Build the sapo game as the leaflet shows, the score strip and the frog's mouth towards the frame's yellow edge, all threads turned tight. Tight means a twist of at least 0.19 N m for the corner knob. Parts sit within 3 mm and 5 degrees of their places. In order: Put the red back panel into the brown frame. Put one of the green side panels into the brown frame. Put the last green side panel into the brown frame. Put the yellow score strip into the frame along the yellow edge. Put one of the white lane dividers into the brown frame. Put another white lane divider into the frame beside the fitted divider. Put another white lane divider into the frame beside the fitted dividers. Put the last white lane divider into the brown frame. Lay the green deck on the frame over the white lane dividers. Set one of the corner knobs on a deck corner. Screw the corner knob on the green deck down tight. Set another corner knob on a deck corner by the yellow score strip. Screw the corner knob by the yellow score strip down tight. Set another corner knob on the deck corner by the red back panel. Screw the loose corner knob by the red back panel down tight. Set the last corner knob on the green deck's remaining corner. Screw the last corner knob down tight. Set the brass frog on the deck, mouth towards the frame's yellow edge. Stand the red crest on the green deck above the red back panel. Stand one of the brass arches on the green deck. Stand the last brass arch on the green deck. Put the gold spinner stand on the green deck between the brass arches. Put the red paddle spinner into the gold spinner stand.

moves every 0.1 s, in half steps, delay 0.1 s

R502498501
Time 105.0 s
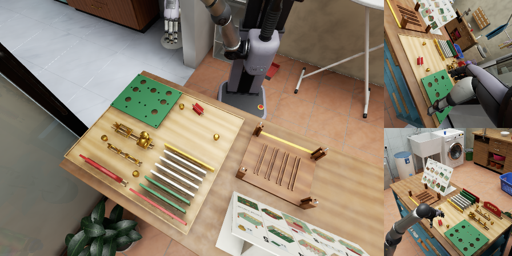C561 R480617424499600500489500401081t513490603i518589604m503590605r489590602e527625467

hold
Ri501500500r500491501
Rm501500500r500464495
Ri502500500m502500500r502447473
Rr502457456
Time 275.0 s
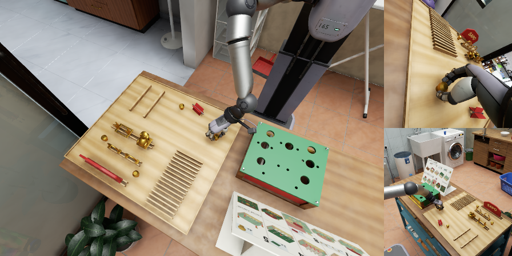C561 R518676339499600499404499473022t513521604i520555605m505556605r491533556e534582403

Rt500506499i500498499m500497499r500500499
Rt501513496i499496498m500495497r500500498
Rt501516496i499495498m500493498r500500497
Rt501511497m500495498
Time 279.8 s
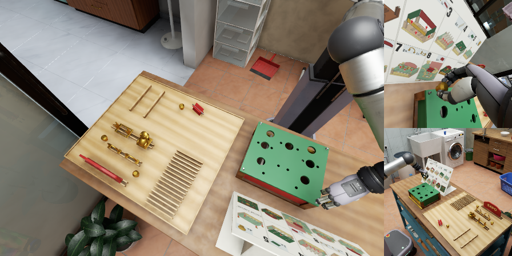C561 R591646272500600500405500468018t513523604i520553605m505554605r491536547e580565338

hold
hold
hold
R502508501
R501518503
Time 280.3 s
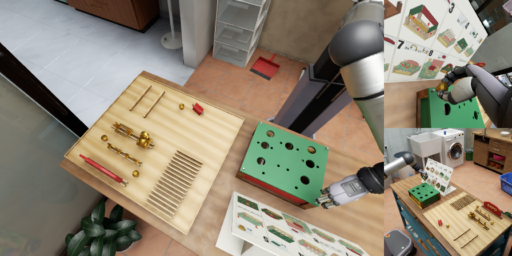C561 R592648273500600500405500469018t512523604i520553605m505554605r491537547e581566337

R499526502
R499528502
R499524502
R502518501
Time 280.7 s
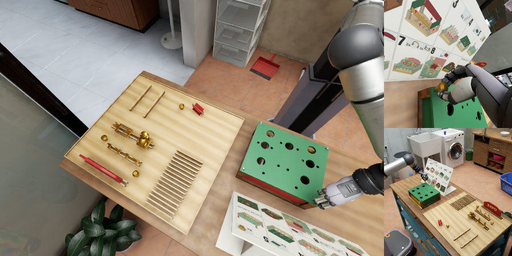C561 R592652273501600500405500469018t512523604i520553605m505554605r491537547e581567336

R502514501
R504510501
R504508501
hold
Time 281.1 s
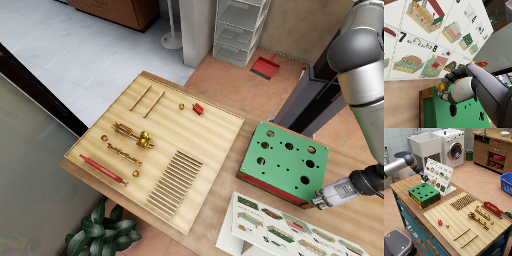C561 R592654273500600500405500469018t512523604i520553605m505554605r491537547e582569335

hold
hold
R502500501500518500500t502514496m501493497
R502500501500538500500t502513496i499493498
R502500501500568500500t502512497i499494499
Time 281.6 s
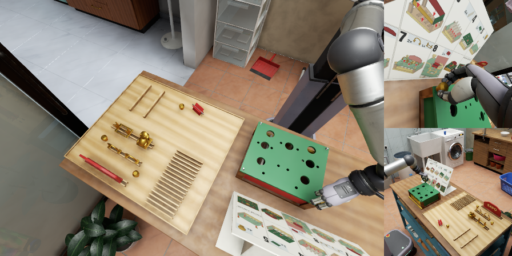C561 R592655273500600499405500470018t512523604i520553605m505554605r491537547e582569335

R502500501499592502500m500494498
R502500501502610501500t502512497
R504500501502618501500t502512497i498495498
R504500501502622501500
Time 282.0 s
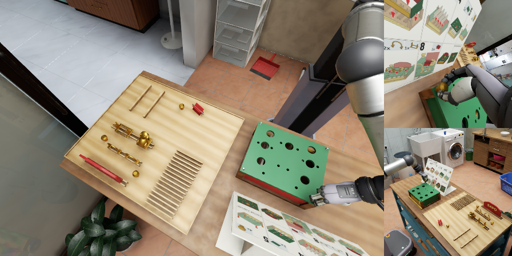C561 R592655273500600499401500512019t512523604i520552605m506554605r491537547e588573330

R504500501500622500500t503512497
R504500501500622500500
R504500501500616500500t504511497
R504500501502586501500m499494498
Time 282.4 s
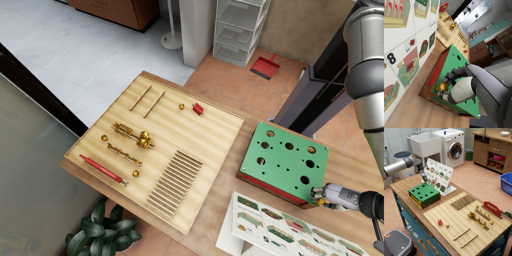C561 R591655273500600499428500570019t512523604i519553605m506555605r491537547e596582324

R504498501502552501500
hold
hold
hold
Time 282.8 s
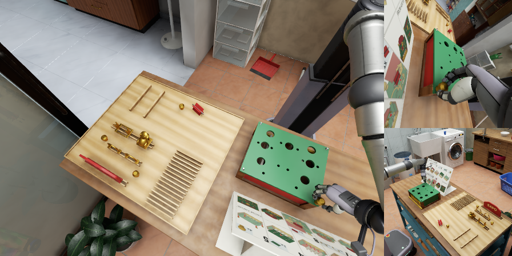C561 R592655273500600500459499591019t513523604i519554605m505555605r491537547e601588322

hold
R502500501500484500500t500508498i500495499m500496499
R503500499498462499500t500503500i500498500m500499500
R503500499498424499500t500499500i500501500m500501500
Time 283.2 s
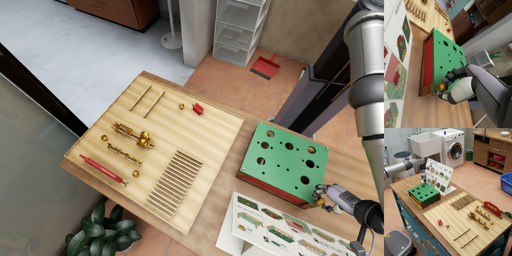C561 R592655273500600501459499591019t514523604i519554605m505555605r491537547e601588322

R502500501498390499500t500498500i499502500m500502500
R502500501500366500500t500497500i499503500m500503500
R504498501500354500500
R505496504500350500500t500499500
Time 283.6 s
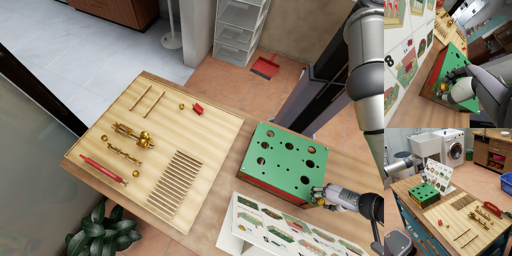C561 R591655272500600500421500561024t514521604i519557605m505557605r491537547e595580325

R505496504500350500500i501501500m500501500r500499504
R505498504500350500500t499499500i501501500r500497505e426452563
R507500505501350498500r500498505
R507500505501350498500
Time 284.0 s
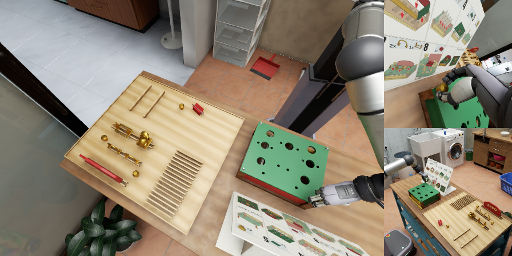C561 R591655272499600499401499485027t514519604i520558606m505559605r491535550e585570332

R507498505499348497500
R507498503498348499500
R506496502498354499500r500500501e447488570
R504496501498378499500r500500502
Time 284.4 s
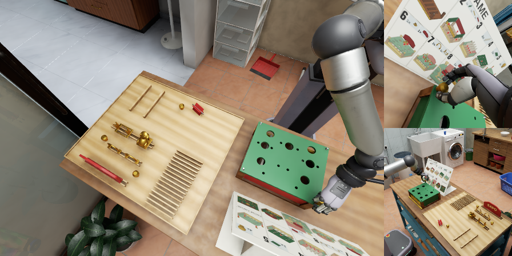C561 R592655273501600500443501418028t513519604i520559606m505559606r491534552e573566344

R502498501498406499500i500501500
R502498501498428499500r500500502
R504500501498440499500
R504502501498444499500
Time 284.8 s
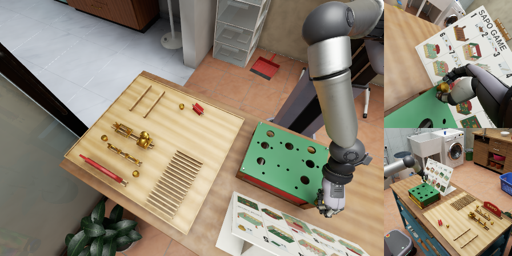C561 R592655273500600501498501400028t513519604i520560606m505559606r491534554e570563349

R497498497496432500500e635426413
R496492494496408500500
R496488494497382501500
R501490503502364501500
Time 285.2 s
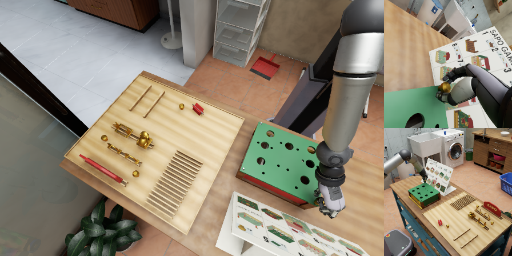C561 R592656272500600499534499406028t513519604i520560606m505559606r491534555e585554339

R502496507504354501500e535570443
R501500509504350501500t499503500
R503502508504348501500
R503500508502348501500t500501500
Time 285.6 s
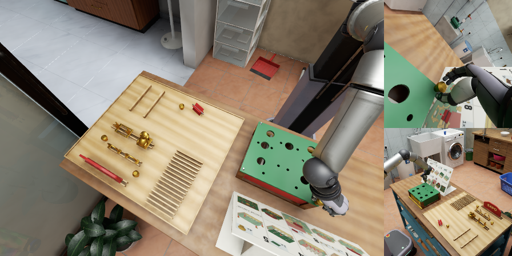C561 R592655272500600498589499455029t513518604i520560606m505559606r491534555e593561330

R502500507503370499500
R500498506503414499500
R502498505502456501500
hold
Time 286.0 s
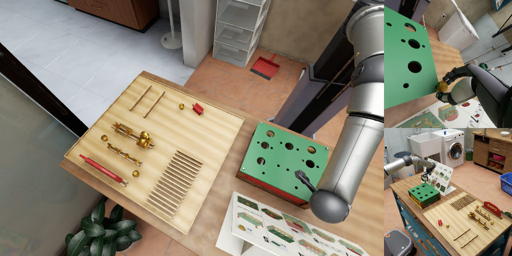C561 R592655273500600500597500525028t513519604i520560606m505559606r491534555e596578324

R503498503500494500500
hold
R502498501
hold
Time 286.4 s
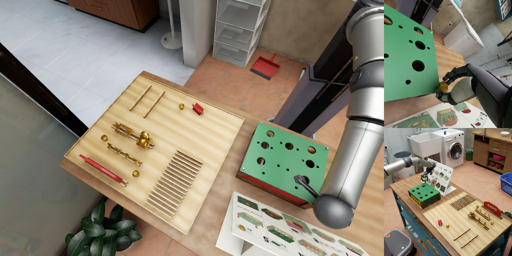C561 R592655273500600500595500532028t513519604i520560606m505559606r491534555e597581324

R504498501500502500500t500505500i500494500m500494500
R502498501500506500500
R502498501500510500500i500494500m500494500
R502498501500518500500t500499500i500494500m500494500
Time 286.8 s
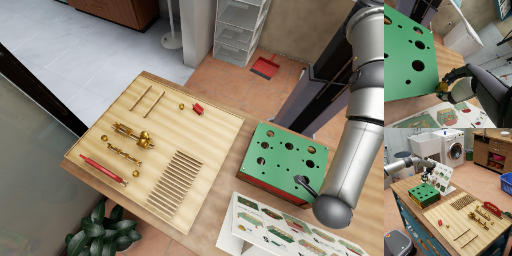C561 R592655273500600500595500531021t512522605i520555606m505555606r491534555e597580324

R502498501499532502500t500504499i500497499m500498499
R502498501499554502500t501509498i499496498m500497498r500500499e491446512
R502498501500580500500t502514497i499495498m500496497r500500497
R502498501500606500500
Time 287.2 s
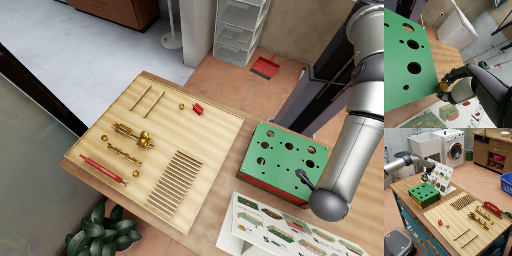C561 R592655273500600500599500512019t512522604i520554605m505553605r491534555e596576325

R502496501500624500500i499493498m500495498e486404535
R502496501502634501500r500500498
R502496501502638501500r500500498
R500496500500640500500
